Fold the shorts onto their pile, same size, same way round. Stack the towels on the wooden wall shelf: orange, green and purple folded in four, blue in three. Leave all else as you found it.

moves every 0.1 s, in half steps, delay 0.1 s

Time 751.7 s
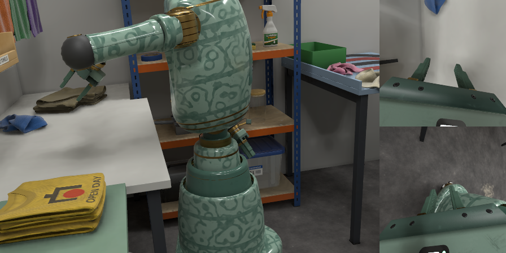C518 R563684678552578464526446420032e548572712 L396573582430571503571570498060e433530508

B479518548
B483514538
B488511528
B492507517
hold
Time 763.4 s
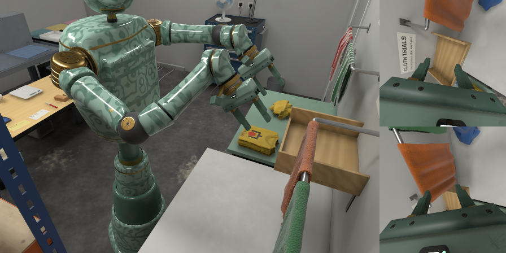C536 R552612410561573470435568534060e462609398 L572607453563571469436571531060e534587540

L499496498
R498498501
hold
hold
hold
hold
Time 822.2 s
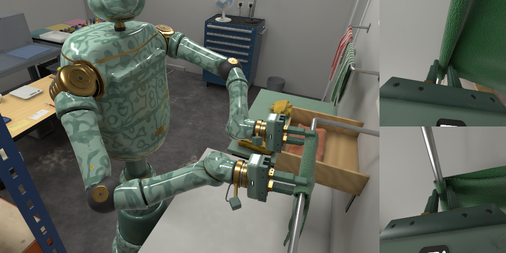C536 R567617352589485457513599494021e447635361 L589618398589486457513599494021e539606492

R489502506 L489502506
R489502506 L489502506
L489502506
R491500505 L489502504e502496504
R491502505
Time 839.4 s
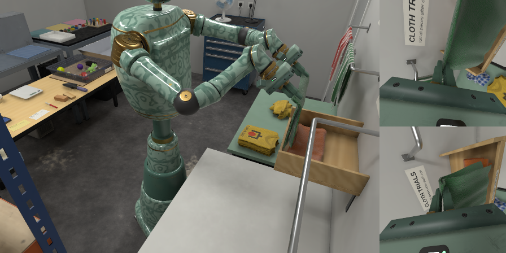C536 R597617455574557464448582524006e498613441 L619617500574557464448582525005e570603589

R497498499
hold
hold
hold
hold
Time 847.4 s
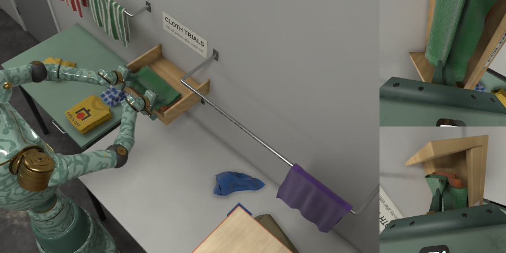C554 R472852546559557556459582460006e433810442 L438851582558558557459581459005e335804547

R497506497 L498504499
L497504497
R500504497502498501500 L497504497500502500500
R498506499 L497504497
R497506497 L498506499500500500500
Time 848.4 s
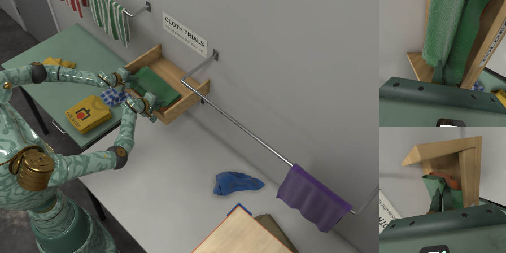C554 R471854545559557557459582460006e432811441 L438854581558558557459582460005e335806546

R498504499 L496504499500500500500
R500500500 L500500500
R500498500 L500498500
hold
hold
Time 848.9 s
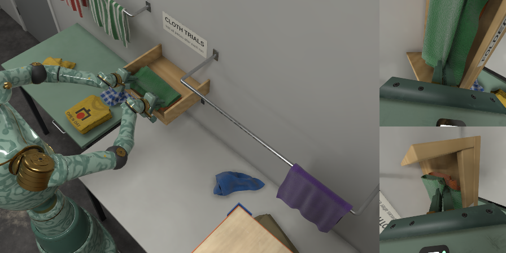C554 R471855545559557557459582460006e432811442 L437854581559557557459582460005e335806546

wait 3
R501500498 L502500501
R503500500
R506500502 L503498505
R506498505 L505500507
R508500507 L506500508
R508500507 L505500507
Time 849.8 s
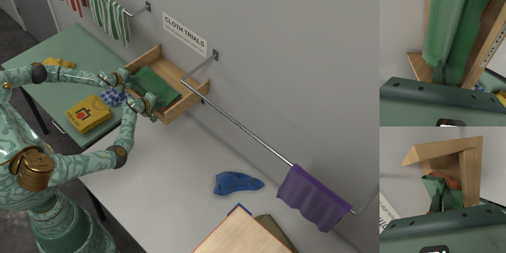C554 R472855546559557557459582460006e432811442 L438854582559557557459582460005e336806546

R506500505 L505500507
R506500505 L505500507
R508500507 L505500507
R508500507 L506500505500502500500
R507500504 L506500505
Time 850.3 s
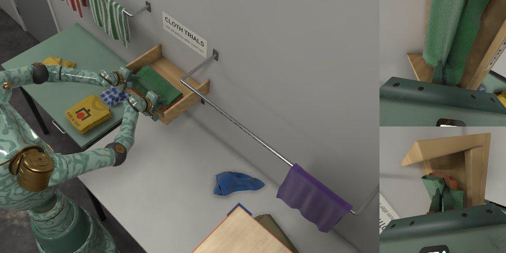C554 R473855547559557557459582460006e431810445 L440854584559557557459582460005e338805545

hold
R502498501 L500500503
hold
hold
hold
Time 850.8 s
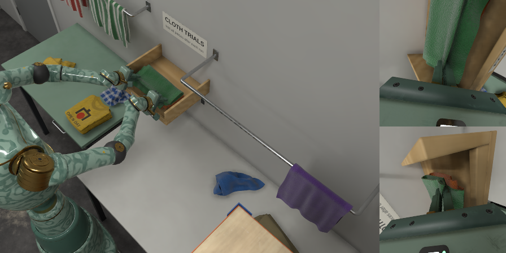C554 R474855548559557557459582460006e431809446 L441854584559557557459582461005e338804545

R501494498 L500492500499498502500
R500486497497500500500 L500486500
R497486495 L495486496
R491490492 L491490492
R489498488 L486498488
R488500490500500500510 L488506487500500500511
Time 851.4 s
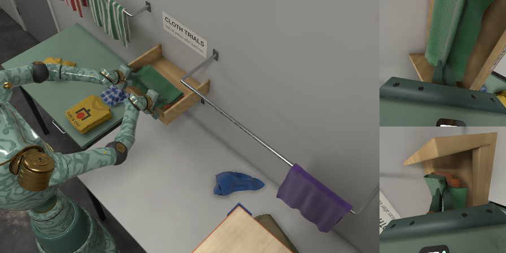C554 R474853547558558557459581459006e432809444 L440852584559558557459582460005e337804546

hold
R498496499500500500505 L500498497500500500515
R500492500 L502492501
R500490500 L500492500
L498494499
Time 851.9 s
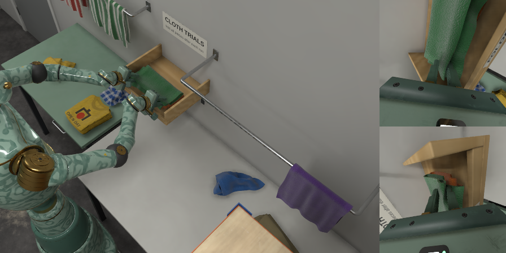C554 R472852546558558557459581459020e433810443 L439852582559558557459582460020e336805547

R498498499 L498496496
R494498495 L497498495
R491498492 L492500491
R485498487 L485498487
R480500483 L482496484
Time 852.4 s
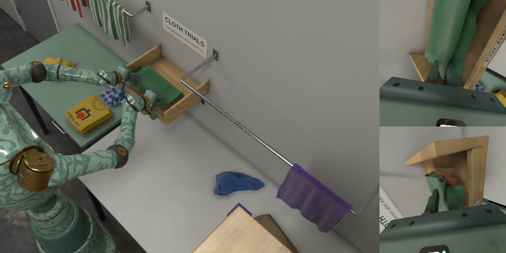C554 R472851545558558557459581459020e433810442 L438851581559558557458582460020e335805547

R479496482 L480494483
R483492483 L483492483
R486492485 L486492485
R488492490500500500503 L489490488500500500503
R483482486 L483480486
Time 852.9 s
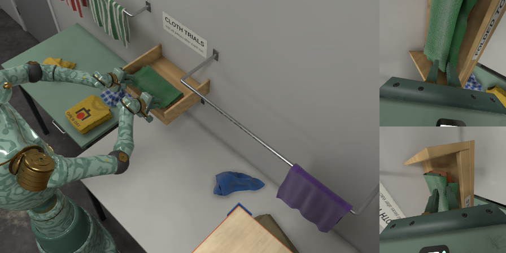C554 R467850541559558557459582459020e434813437 L434850577559558557459582460020e330807549

R477468478500500500508 L479466479500500500508
R471446467498502499500 L468454467e473492519
R473428455496506499506 L459450462499498502506
R492418445493508499500 L461460466
R516420439492508501506e528480474 L467474474497500503505
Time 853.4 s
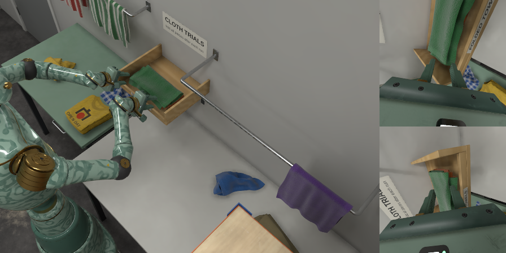C554 R462839534560558555459581459037e436814431 L427841571558558557458581459037e323806553

R535426435490510499500 L473484482
R546430432490510499506 L476486487497500503506
R552436428490510499500 L478488489497500503500
R554438428492510501500 L479488490497500503500
R560442431492508501500 L481488491
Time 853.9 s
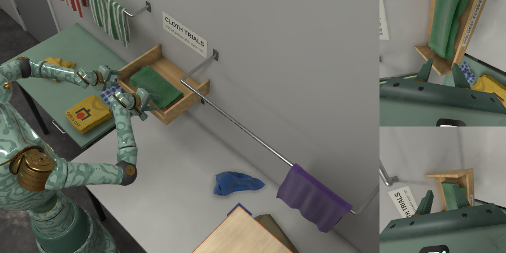C554 R472819515564562545455578456049e445807421 L419836566557561555456579458048e318806555

R565446432491508498503 L482488490499500502504
R567448431491508498500 L484488491499500502500
R565448432493506499500 L485488493
R565450432496506499500 L485488493499500502500
R567452431494508498503 L485488493
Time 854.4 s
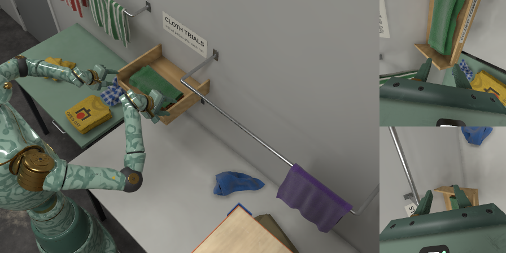C554 R487807499567565537453575453052e450801412 L415833564556562555455578457052e315806556

R569454430494508498500 L487488494
R569458430494506498500 L487488494499500502504
R572460430494506498500 L488490495
R572462430494506498500 L488490495
R574464430494506498500 L490490496
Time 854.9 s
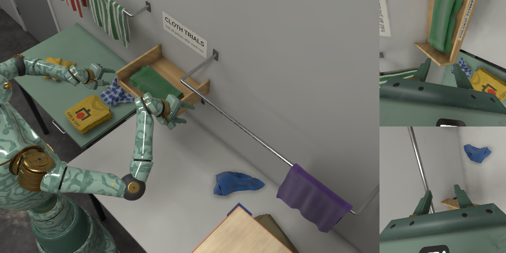C554 R507795479570565529452573452055e454791399 L411830562556563554454577456056e313805557

R574468430496506499503 L490492496
R574472430494506498500 L491494498499500502500
R576474431494506498500 L494494498499500502503
R579478431494506498500 L494494500
R577482432494506498500 L494496500
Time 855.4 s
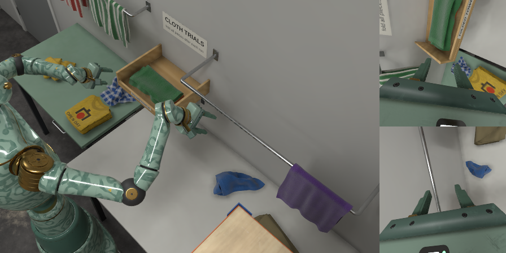C554 R525788463572566523450571451058e455786393 L409828561555564553454577456059e312804558

R564486444497506497500
R545492460498504499503 L497498500
R524496478498502499500
hold
hold
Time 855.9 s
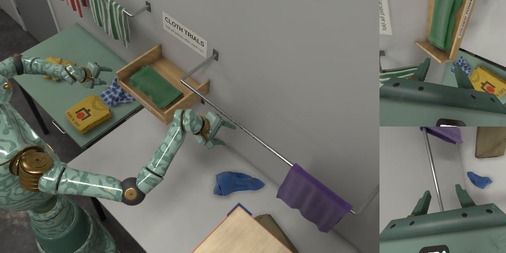C554 R539786450573566518449570450061e455782392 L409828562555564554454577456059e312804558

hold
hold
L500498497499500502500
hold
L500498500
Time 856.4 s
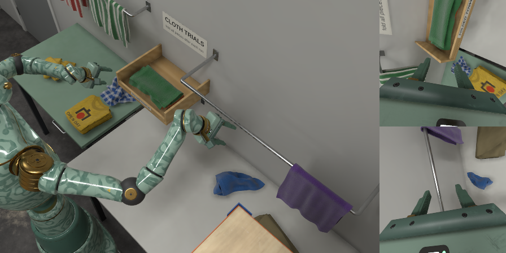C554 R539786450573566518449570450061e455783392 L409828561555565553453576455059e312804558

hold
hold
hold
B501498500
B502491500
B504480500
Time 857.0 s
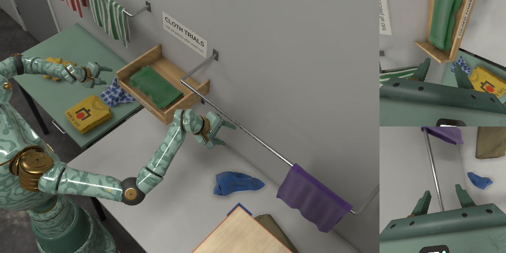C554 R540785450573566518449570450061e456783392 L409828561555565553454576455059e313804557

B506470500
B508461500
B510454500
B511449500
B511446500
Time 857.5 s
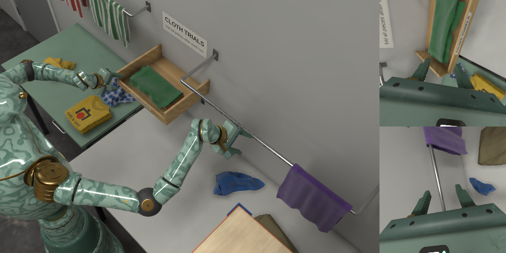C554 R555786439573566518449570450061e469783383 L425828550555565553453576455059e326804549

B511446500
B511448500
B510451500
B509457500
B508465501
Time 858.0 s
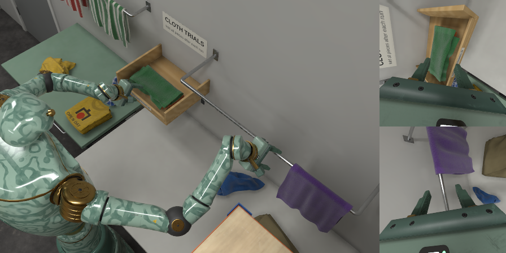C554 R579786423573566518449570450061e492783367 L448828534555565553453576455059e349804533

B506475500
B503485500
hold
hold
hold
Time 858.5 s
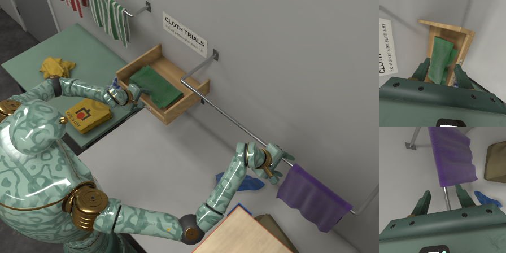C554 R587786418573566518449570450061e502783360 L456828529554565553453576455059e359804526

hold
hold
hold
hold
hold
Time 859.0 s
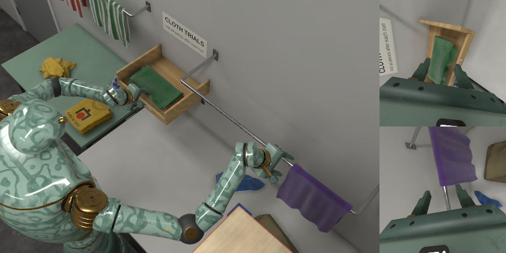C554 R586786418573566518449570450061e502783360 L456828529555565553453576455059e359804526

hold
hold
R508506499
R517514499
R526522501
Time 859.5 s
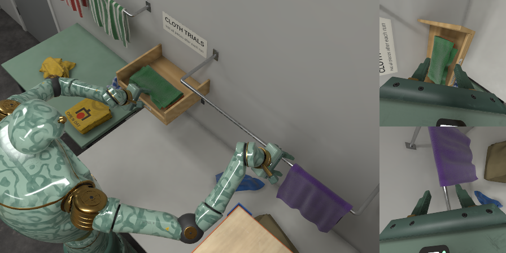C554 R587787418573566518449570450061e502783361 L455828530555565553453576455059e359804526

R533528502501500498496
R538530502
R539532504501500498493
R537530506
R534530506500500500493
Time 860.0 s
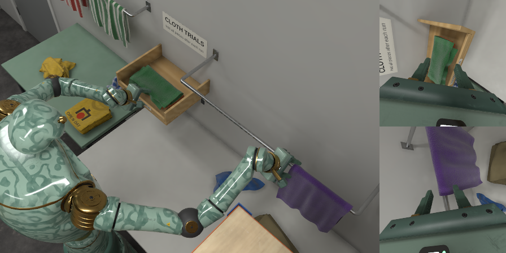C554 R596795420573566519449571451050e503783366 L455828530555565553453576455059e359804526

R529524506
R522518506500500497497
hold
hold
R498498499
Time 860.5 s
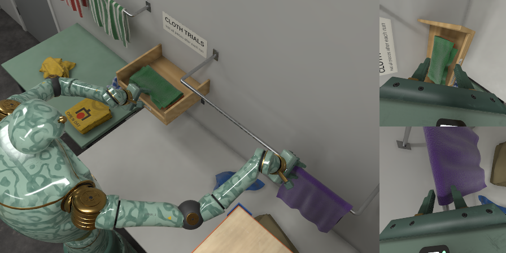C554 R602800421573565519450571451040e503783372 L456828530555565553453576455059e359804526

hold
R500500500500500500497
R500498500500500500496
hold
R498498499500500500497
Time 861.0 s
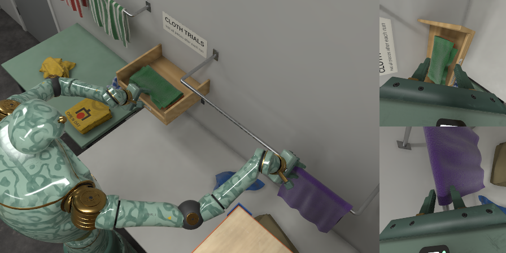C554 R602800421573565519450571451036e503783372 L455828530555565553453576455059e359804526

hold
R498500499500500500497
hold
R500498500500500500497
hold
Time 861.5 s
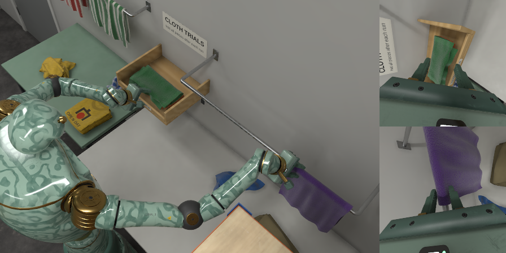C554 R602800421573565519450571451027e503783372 L455828530555565553453576455059e359804526

R497498500500500500497
hold
R498500499500500500497
hold
hold
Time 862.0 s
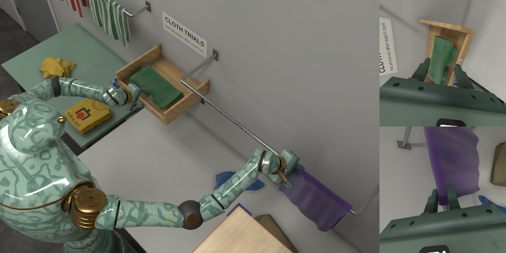C554 R602800421573565519450571451022e503783372 L455828530555565553453576455059e359804526

hold
hold
hold
hold
hold
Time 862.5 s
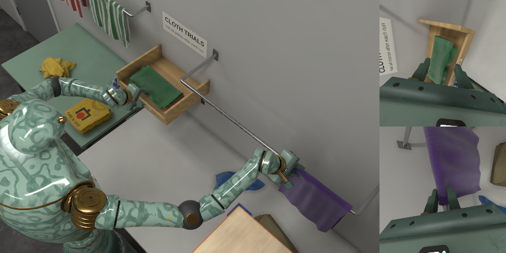C554 R602800421573565519450571451022e503783372 L455828530555565553453576455059e359804526

hold
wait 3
R491500508
R483500517
R471500530
R463498539
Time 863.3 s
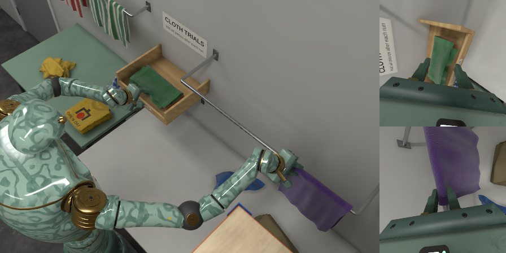C554 R601800422573565519450571451022e503783372 L456828530555565553453576455059e359804526

R458498543
R459498544
R459500544
R459498544502498501500
R458498546
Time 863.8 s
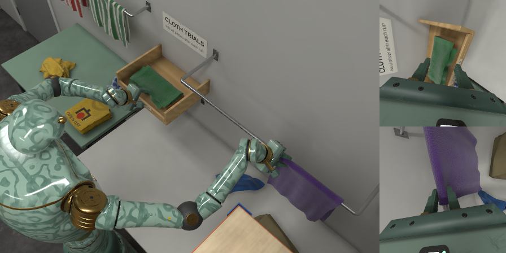C554 R591800432574565518449571451022e502787373 L456828529555565553453576455059e359804526

R459498544
R459498544
R459498547502500501500
R459498547
R461498545
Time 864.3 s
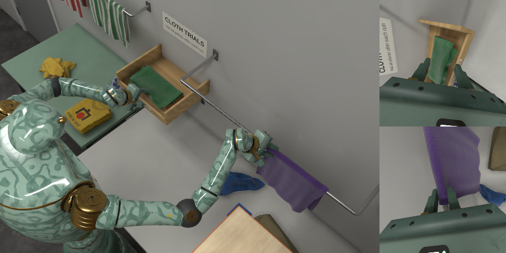C554 R581800442573566518449571451022e501789377 L455828529555565553453576455059e359804526

R461498545
R459498547
R459498547
R459498547
R459498547
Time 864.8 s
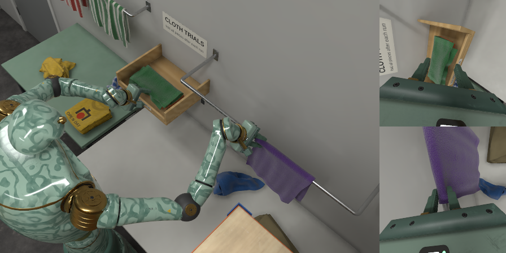C554 R571799453573566518449571451022e500791383 L455828529555565553453576455059e359804526

R458498548
R459498547
R461498548
R461498548e494494532
R461496548e491496532
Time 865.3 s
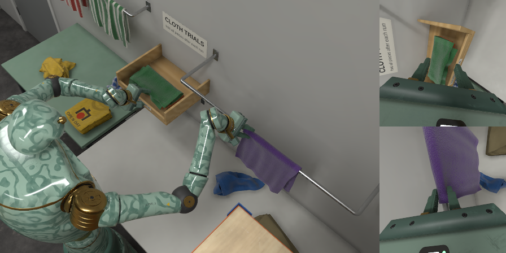C554 R561799463573566518449571451022e498793391 L455828529555565553453576455059e359804526

R461496548502498501500
R461498548
R461498548
R461496548
R460496550
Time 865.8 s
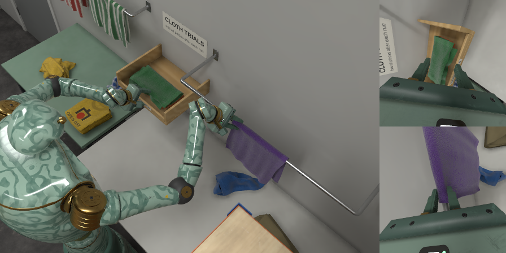C554 R550799473573566518448570451022e495793399 L455828529555565553453576455059e359804526

R462498549
R462496549
R461496548
R460496550
R461496551
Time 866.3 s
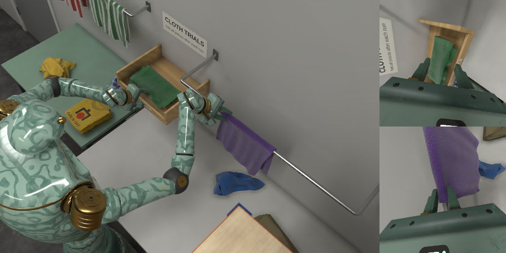C554 R540799484573566518448570451023e490793409 L455828529555565553453576455059e359804526

R461496551
R462496549
R461496548
R461496548
R461496551
